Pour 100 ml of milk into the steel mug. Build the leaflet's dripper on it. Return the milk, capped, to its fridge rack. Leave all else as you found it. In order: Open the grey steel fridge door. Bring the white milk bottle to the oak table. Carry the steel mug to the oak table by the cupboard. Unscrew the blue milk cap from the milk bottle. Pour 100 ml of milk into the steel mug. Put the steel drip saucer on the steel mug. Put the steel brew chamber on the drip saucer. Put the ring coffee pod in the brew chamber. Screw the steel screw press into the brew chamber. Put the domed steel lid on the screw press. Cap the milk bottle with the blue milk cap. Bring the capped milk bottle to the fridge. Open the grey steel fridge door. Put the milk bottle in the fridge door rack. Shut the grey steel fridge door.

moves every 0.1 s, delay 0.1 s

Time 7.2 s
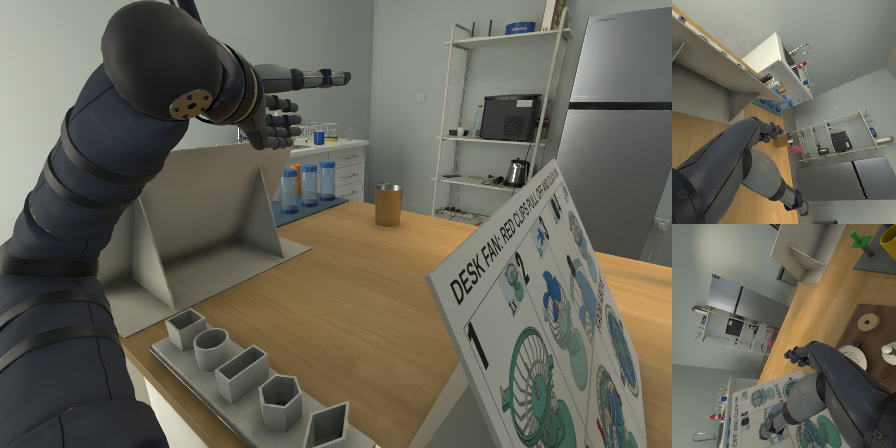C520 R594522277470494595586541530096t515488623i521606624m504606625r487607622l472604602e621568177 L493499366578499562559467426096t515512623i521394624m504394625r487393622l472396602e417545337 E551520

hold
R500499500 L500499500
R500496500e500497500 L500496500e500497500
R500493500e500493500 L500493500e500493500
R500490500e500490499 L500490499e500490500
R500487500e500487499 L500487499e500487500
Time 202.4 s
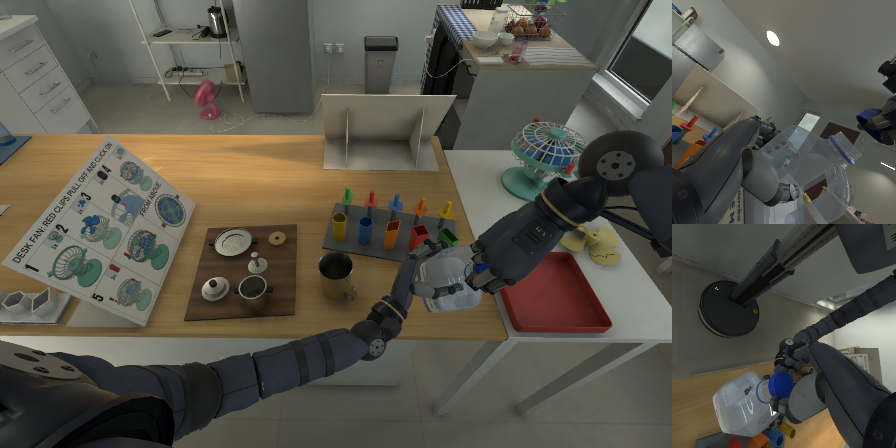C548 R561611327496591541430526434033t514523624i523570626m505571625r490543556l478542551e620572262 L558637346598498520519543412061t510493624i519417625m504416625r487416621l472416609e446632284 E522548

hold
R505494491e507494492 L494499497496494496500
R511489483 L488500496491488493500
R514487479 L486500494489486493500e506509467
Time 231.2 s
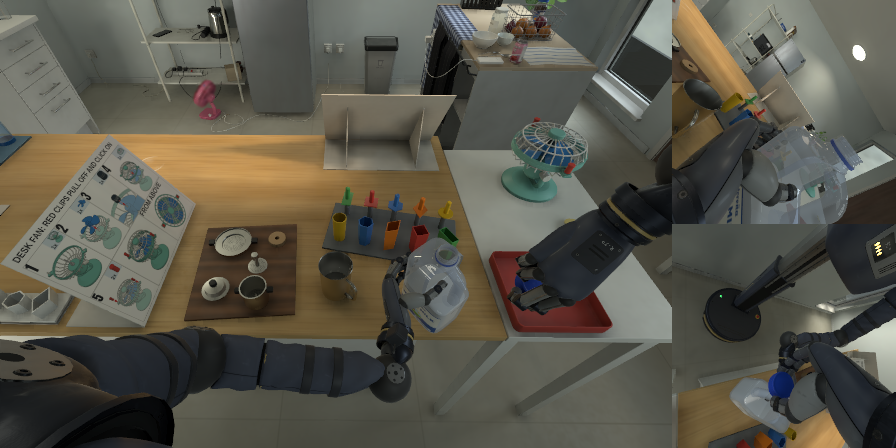C548 R571603315496591541430526434032t514523624i523570626m505571625r490543556l478542551e628568250 L547640346583494555555501416060t507492624i522417626m503416626r488413622l471414609e445625299 E522548

R487507512 L512495500511513506500e496488519
R484508515 L512495501510513506500
R484507516 L512494502511514506500
R484507516 L511495501511514506500
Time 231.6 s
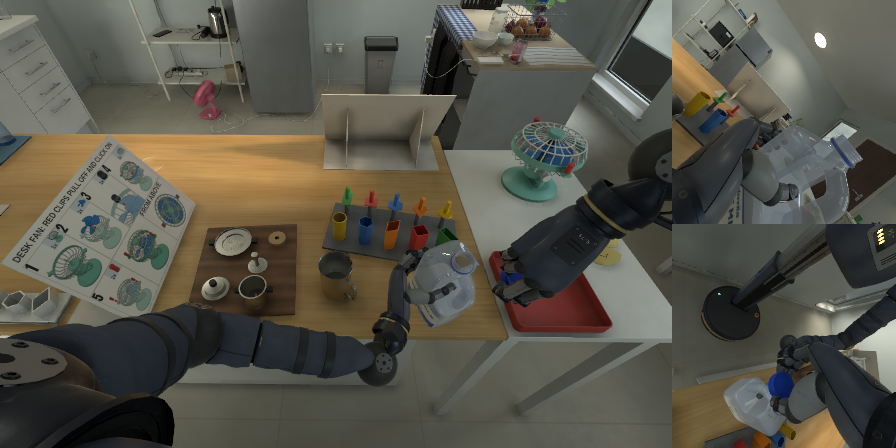C548 R566606321496591541430526434032t514523624i523570626m505571625r490543556l478542551e624569257 L553638346593496536536520409060t509492624i521417626m503416626r488414622l471415609e444620306 E522548

R485506514 L510494500510512506500t510447484m501519496r500505500l502503500
R490503508 L506495499506507503500
L502496500503503501500
Lt508447484l501503501
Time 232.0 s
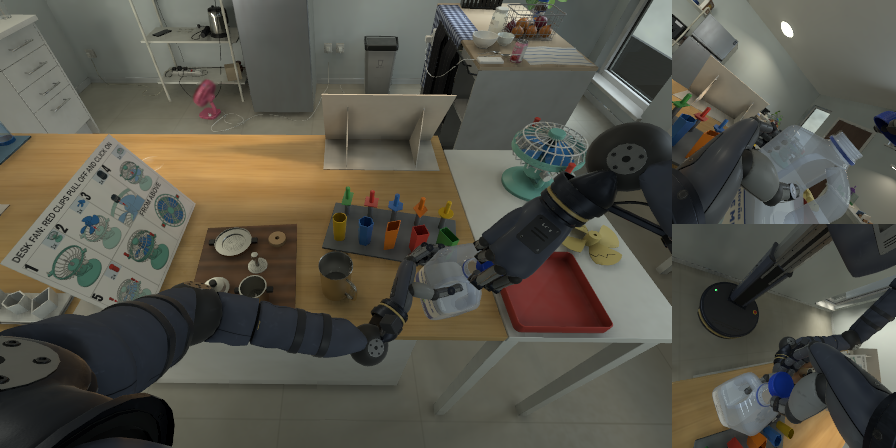C548 R561608326496591541430526434032t514523624i523570626m505571625r490543556l478542551e621570262 L557638346598499522521533408060t510493624i521417626m503417626r488415622l472416609e444617310 E522548

hold
R500500499 L499497498
R499506504499500499500 Lt509447484l502502500
R497511508498500497500
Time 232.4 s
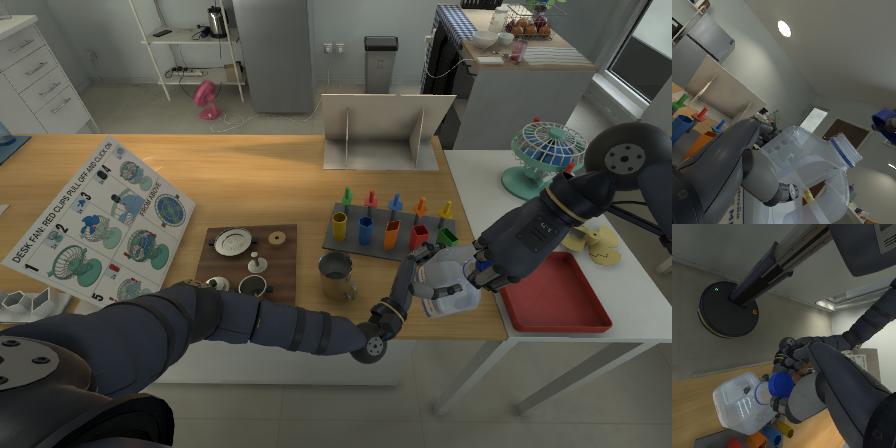C548 R561608326496591541430526434032t514523624i523570626m505571625r490543556l478542551e620571263 L557638346598500522520533408060t508493624i521417626m503417626r487415622l471415609e444617310 E522548

R497513509497500497500
R498513509498500497500 L499498500500500499500
R499511506499500498500
R499509502 L500497498t508447484i499529494
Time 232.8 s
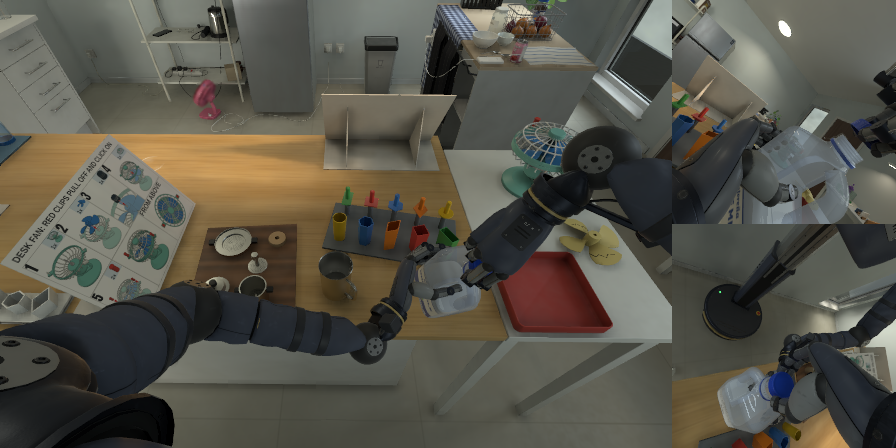C548 R560614330499593538431527433032t514523624i523570626m505571625r490543556l478542551e617572267 L557638346598500522521533408060t508493624i521418626m503417626r487415622l472415609e444617310 E522548

R499507501
R499506501
R499505502
R499505502
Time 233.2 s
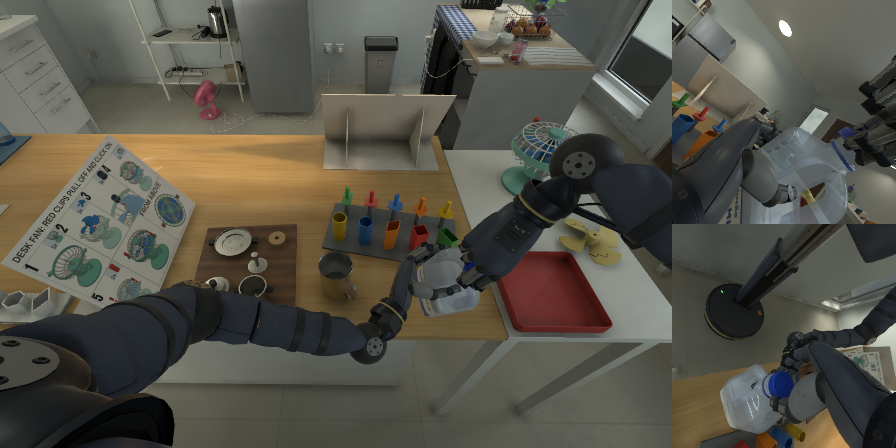C548 R560617331500593537431527433032t515523624i523570626m505571625r490543556l478542551e616574267 L556638346598500522521533408060t505493623i521418626m503417626r487414622l472414609e444617310 E522548

R499504501
Lt514447485i500530494m502520496r501506499l501506501
hold
hold
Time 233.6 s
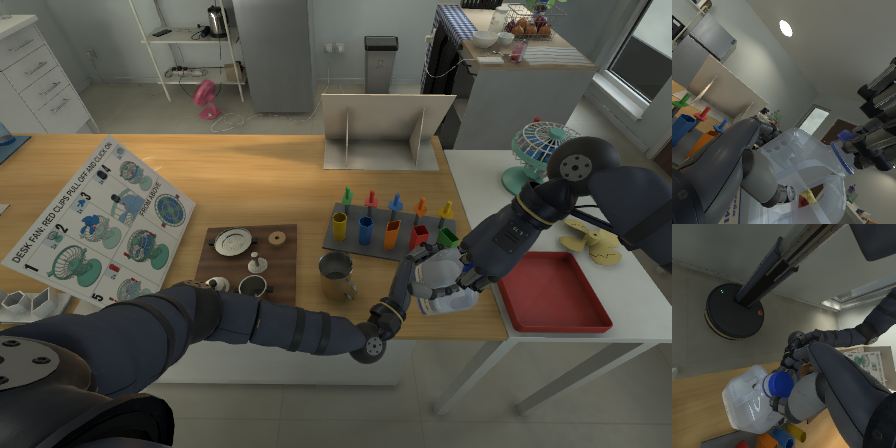C548 R560618332500593537431527433033t515523624i523570626m506571625r490543556l478542551e616574267 L556639346598500522521533408060t504493623i521418626m503417626r487414621l472414608e444617310 E522548

R499501500500521508500e510504485
R499501501500541516500
R501502500501550520500
R501502499501551521500
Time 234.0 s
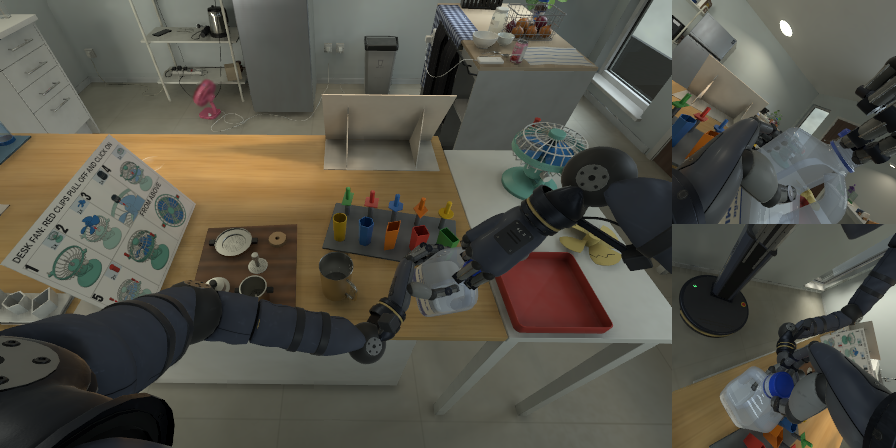C548 R560618332500593536408515463032t513523624i524570626m506571625r490543556l478542551e622578257 L556639346598500522521532408060t505493623i521418626m503417626r488415621l471415609e444617310 E522548

R500502499501550520500
R499502499501548520500
R497502500501546519500t510539484e505522465
R497502499501545519500e493538469
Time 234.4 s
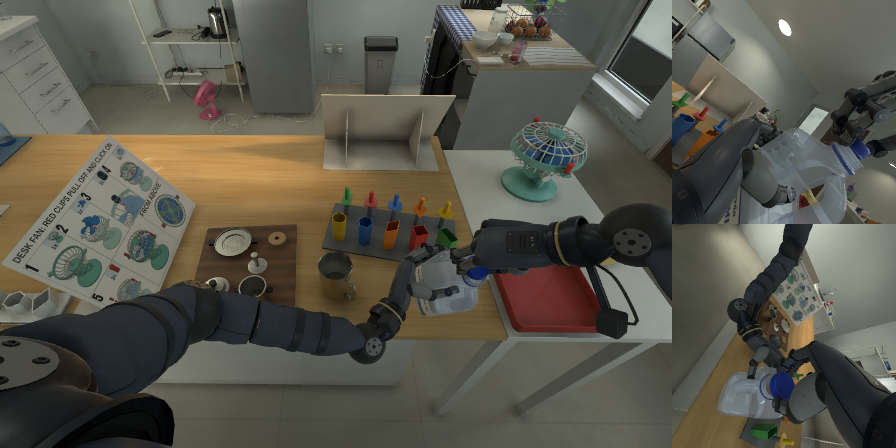C548 R560618332500593537407487534032t511523624i524569625m506571626r490543556l478542551e627585241 L556639346598500522520533408060t503494623i521419626m503418626r488415621l472414609e444617310 E522548

R498502499501544518500e485544474
R499503498500544518500
R499503498500545518500t511540484
R499502499500548519500
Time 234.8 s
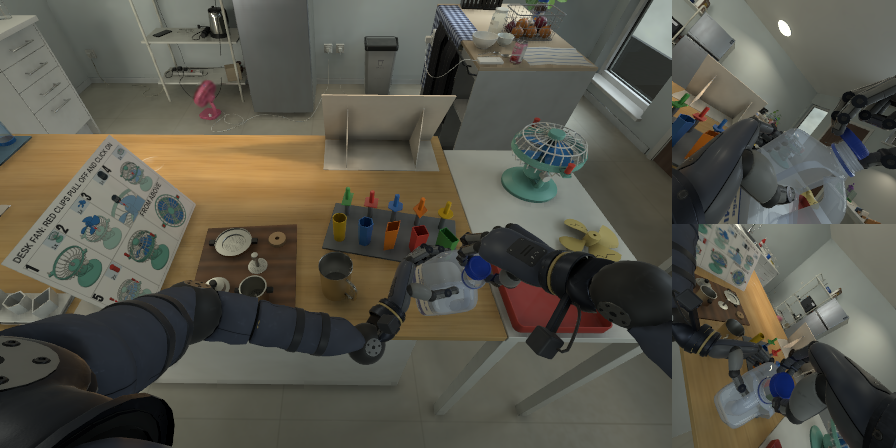C548 R560618332500593537451468581032t511523624i523569626m506571626r490543556l478542551e619602233 L556639346598500521520533408060t503494623i521419626m503418626r488415621l472414609e444617310 E522548

R498502500501550520500
R498502500501551520500
R499502500501552520500
R498502500500552520500
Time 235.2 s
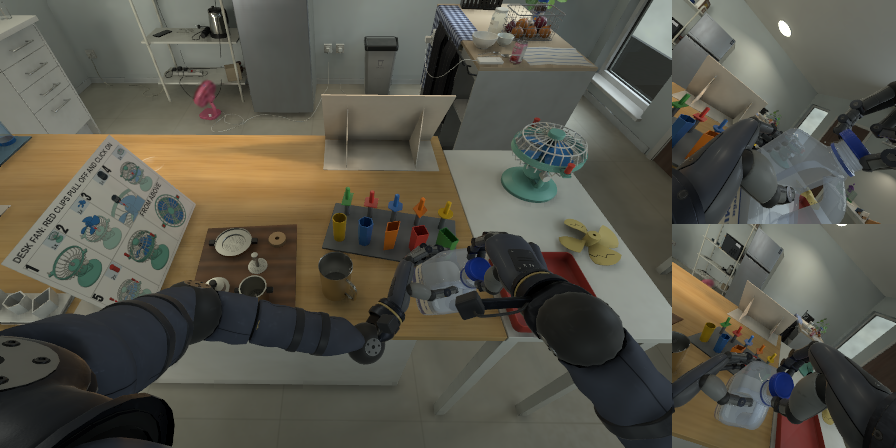C548 R560618332499593537526464590032t513523624i523569626m506571625r490543556l478542551e595622237 L556639346598500522520533408060t503494623i521419626m503418626r488415621l472414609e444617310 E522548

R498503499500544517500e442520524
R497503499500524509500
R498503499500508502500
hold
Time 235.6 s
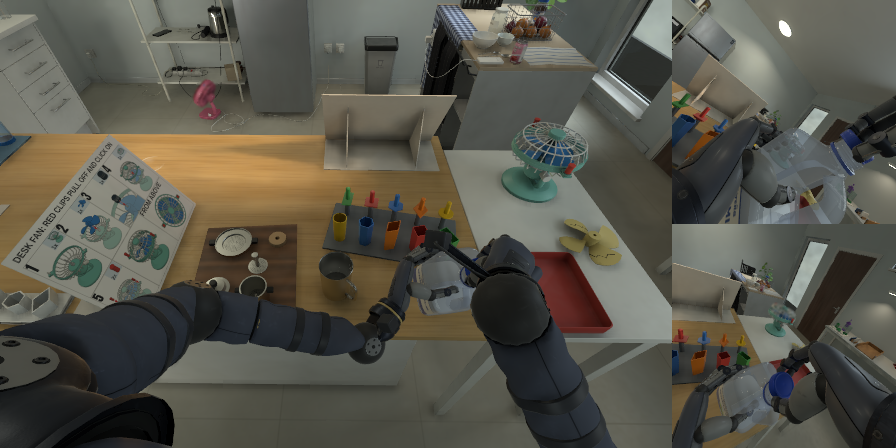C548 R561618332499593537571474566032t513523624i523570626m506571625r490543556l478542551e581627243 L556639346598500522520533408060t503494623i521419626m503418626r488415621l471414609e444617310 E522548

hold
Rt507525492i498486496m500487495
Rt501504499i500498499m500498499
R498503501t500499500i500501500m500501500
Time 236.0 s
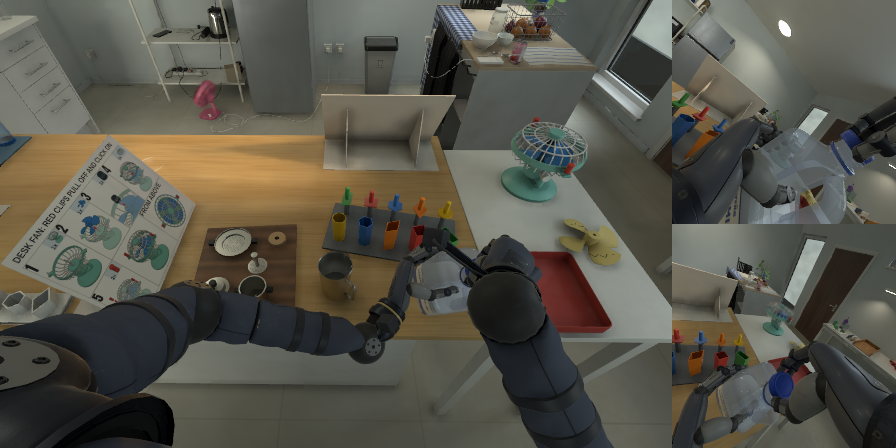C548 R560618332500593537571474565033t513523624i523570626m506571626r490543556l478542551e580627243 L556639346598500521520533408060t503494623i521419626m503418626r488415621l471414609e444617310 E522548

R499502500501499500500t501498500i500502500m500502500
Rt502496501i500503500m500502500
R499503499500496498500t503492501i500505500m500505500r500499501l500499501
R498503500500480491500t505487501i500511500m500510500r500499502
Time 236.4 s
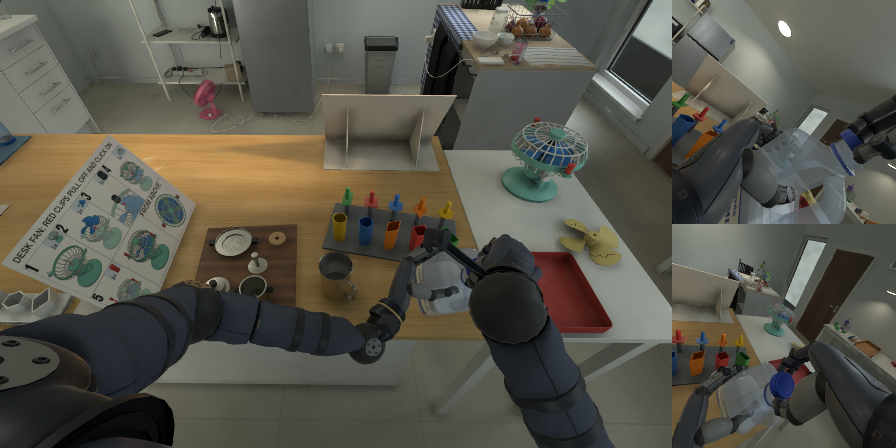C548 R560618332499593537570474566038t510521623i524574626m506575626r490543556l478542551e581627243 L556639346598500521520533408060t503494623i521419626m503418626r488415621l472414609e444617310 E522548

R498503500500462484500t506486501i500507500m501507500r500498506l501498505
R500503498500452481500t506487501m501502500r500499504l501499504e564473474
R501500497501450481500t502497500m500499499l501498504
R501498497501450481500t499503500r500500502l501499503 Lt510446485i499529493r500506500l501503501
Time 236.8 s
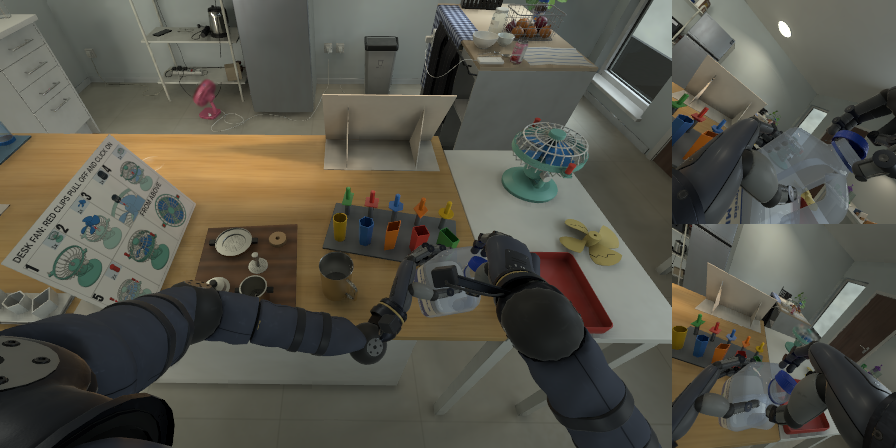C548 R560619332500593536518464592060t517507624i524582626m506582626r490541561l478540555e604617234 L557638346598499521520533408060t507494624i521419626m503418626r488416621l472416609e444617310 E522548

R499499499501450481500t498505500
R498498499501452482500r500500502
R499498499500455483500r500500502l500500502 Lt509446485l501502500
R500498499500456484500r500500502e525452516
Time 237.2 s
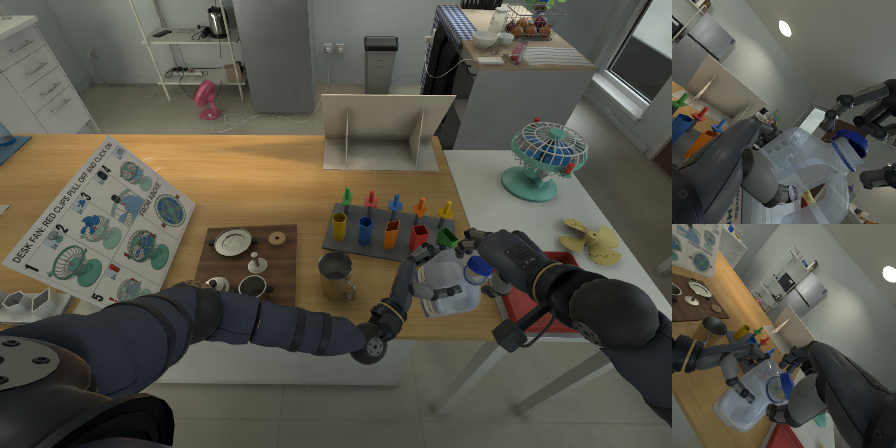C548 R560619332501593537445470578055t515512624i524582626m506582625r490541563l479539558e623596235 L557638346598500522521533408060t506494623i521419626m503418626r488416621l472416609e444617310 E522548

R501497499500457484500r500500502e519449523
R502497499500456484500l500501501
R501498499500455483500e498476530 Lt509446485
R498499499500452482500
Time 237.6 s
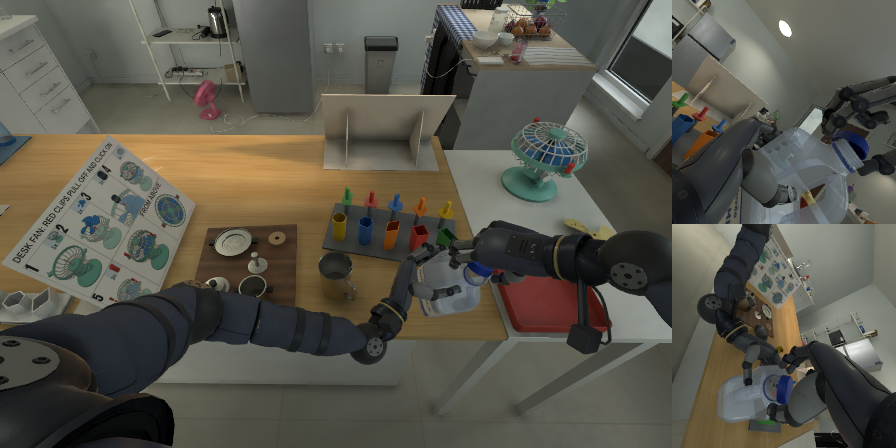C548 R560619332500593537404489527054t515512624i524582626m506582625r490541565l478539560e626581246 L557638346598500522521533408060t505494623i521419626m503418626r488416622l472415609e444617310 E522548

R498498499500451481500
R498498498500451480500
R499498499500451480500
R499498499499450480500e477481540
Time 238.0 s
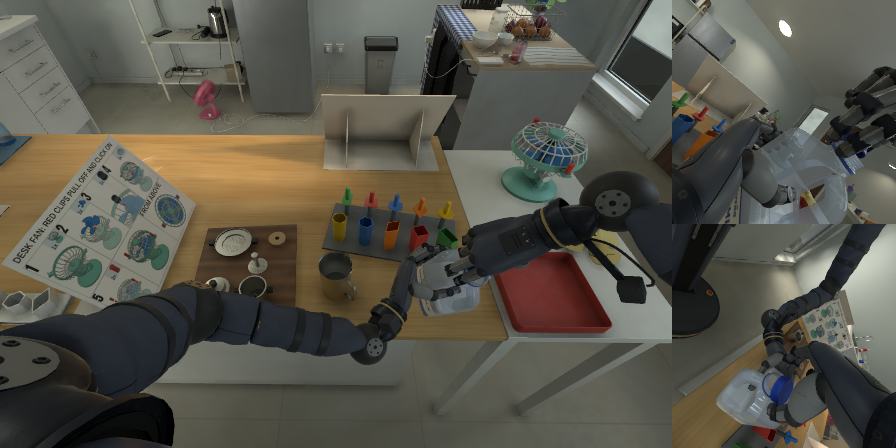C548 R560619332500592538411517458054t515512624i524582626m506582625r490541566l478539560e619576262 L557638346598500522521533408060t504494623i521419626m503418626r488415622l472415609e444617310 E522548

R499498498499450479500
R500498499500458482500 Lt509446485l501504501
R500499499500477490500
R500499498
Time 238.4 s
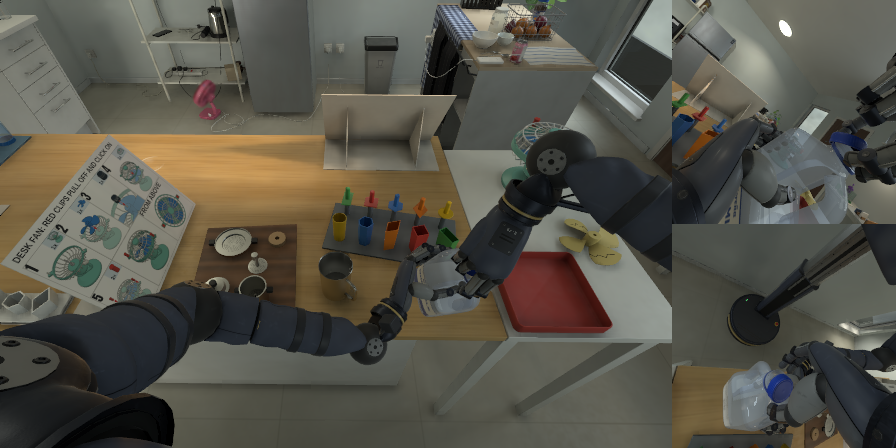C548 R560619332499593537461534414054t515512624i524582626m506582625r490541566l478539560e611570273 L557638346598499522521533408060t504494623i521419626m503418626r488415622l472414609e444617310 E522548

R501499498500500499500
hold
hold
R498499499t500502500i500498500m500498500
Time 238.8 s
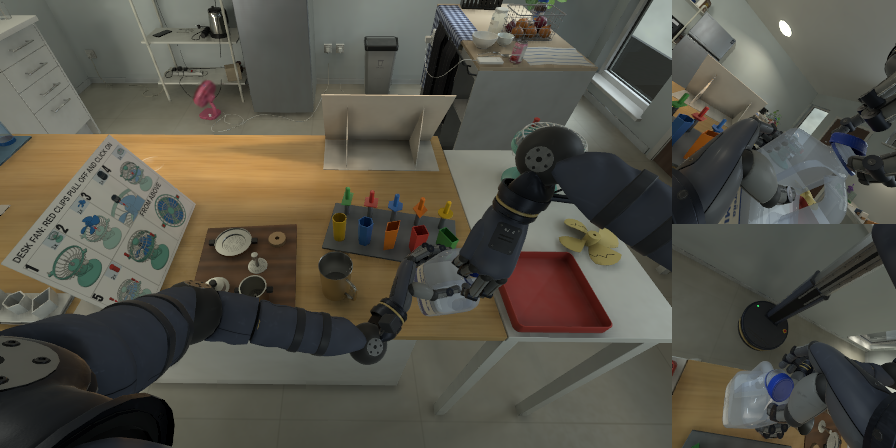C548 R560619332499593537463534414054t515512624i524582626m506582625r490541566l478539560e611570274 L557638346598500522521533408060t504494623i521419626m503418626r488415622l472414609e444617310 E522548

Rt500511500i500489500m500490500
R499499498500501500500t500512500i500488500m500488500
Rt500511500i500487500m500488500 Lt508446485l501503501
Rt501503499i499496499m501500500
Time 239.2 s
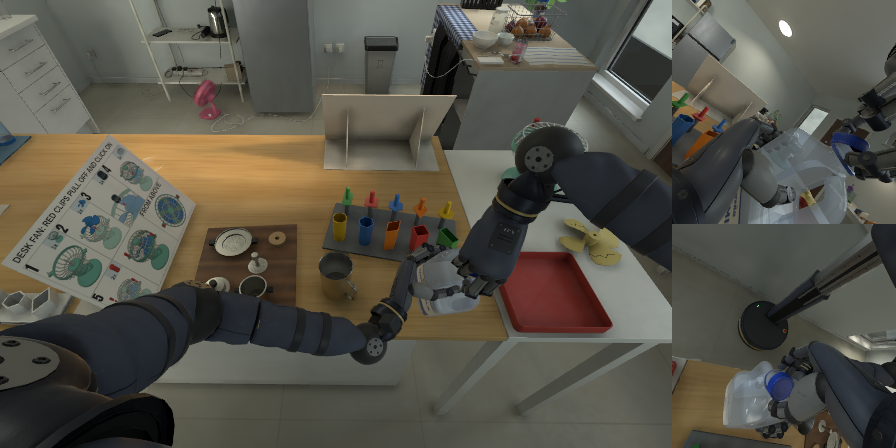C548 R560619332500593537462534414041t514518625i524575626m506572625r490541566l478539560e611570274 L557638346598500522521533408060t503494623i521419626m503418626r488415622l472414609e444617310 E522548

Rt502518496i498489497m500496498r500500499l501500498
R499499499500501500500t504535489i497482495m500489495r500500497l501500497
R499499499500504502500t505545482i497474492m499482492 L499497499501500500500
R499499499500520508500r500500497l501500497 L499497499
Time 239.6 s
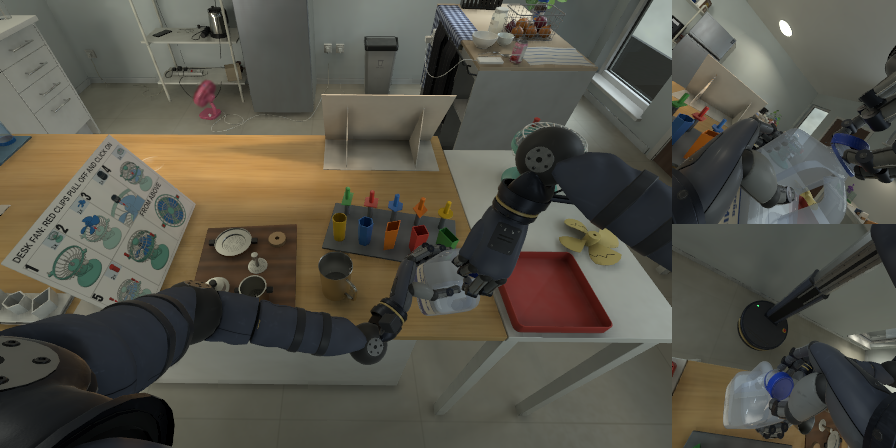C548 R560619332500593537461534415037t514520624i524575626m506570624r490541564l479539558e611570273 L557638346598500522521532408060t503494623i521419626m503418626r488415622l472413609e444617310 E522548

R499499498500537515500t507543482i497470491m500481493r500500497e518511477 Ll501503501
R500500498500546519500m500481493l500500498
R501500498500547520500t513539483i495469489m499481492r500500497l500500498
R500499499500547520500t517539483i494473490m499480492l500500498 Li500528493l500503501
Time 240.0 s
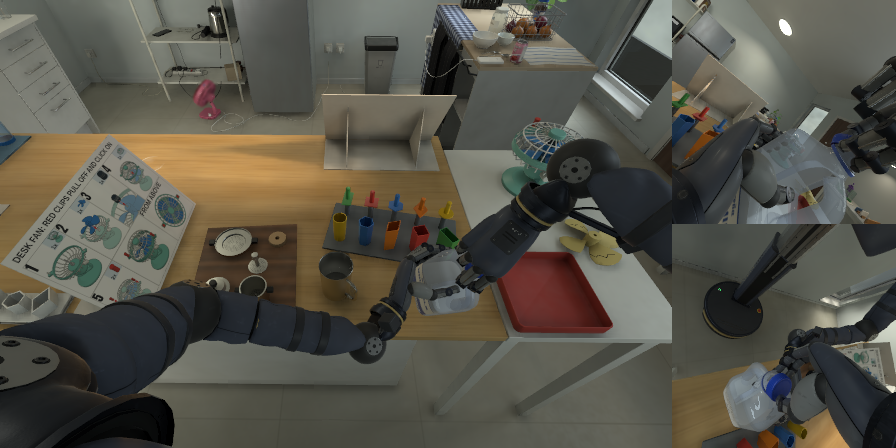C548 R560619332500593537417521448026t504528622i527569625m506567624r490540560l479539555e620576261 L556638346598500521520532408060t502493623i521419626m503418626r488415622l472412609e443616310 E522548

R499499499500545518500t521537485i493476492m499482493r500501497l500501498e518512463
R499500498500528512500t520531488i494481494m500489496l500501498
R499500498500510505500t517524491i496486495m500495498r500501498 Lt514446486i499526494m501518495r501506500l499504501
Rt515520494i498488497m500499500r500501498l500501499
